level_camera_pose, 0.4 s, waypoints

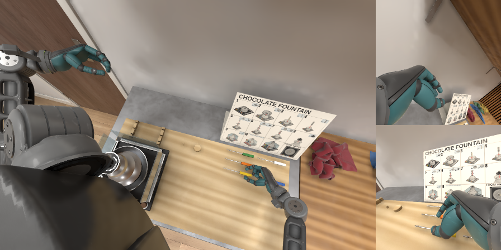R 281 784 66, -65 73 19, 28 0 96, 14, tips 15 26 124, 15 67 125, 6 44 74, -10 40 66. L -268 402 355, 87 34 -36, -38 0 -92, 14, tips 15 -32 124, 21 -61 125, 4 -61 125, -13 -61 122. Base. Head 57 68. Camera 869, 0 93 37, 100 0 0
R570696267435573519528500596014t500500500i500500500m500500500r500500500 L433601339587534464462500408014t500500500i500500500m500500500r500500500 B500500500 E500500

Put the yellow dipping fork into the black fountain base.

R580701266435574518527500596014i500501500r500500499 L433600339587534464462500408014 E499500
